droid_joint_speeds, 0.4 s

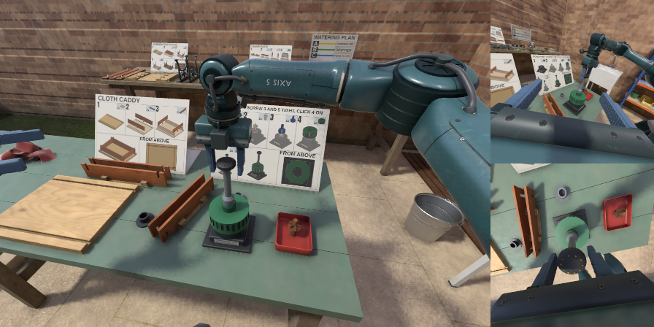R joints 106 16 -98 77 -74 89 81, 508 -46 1044, 0 0 -100, -36 -93 0, 56. L joints 35 53 -3 82 -49 82 -60, 504 316 1142, 28 -96 -7, -96 -29 2, 110. Torso joints 396. Base. Camera 115 -16 1340, 80 -15 -59, -19 -98 0

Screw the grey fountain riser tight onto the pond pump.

[-0.10, 0.01, 0.16, 0.02, -0.13, 0.10, -2.06, 0.49, 0.00, 0.00, 0.00, 0.00, 0.00, 0.00, 0.00, 0.00, 0.000, 0.000, 0.000, 0.000]
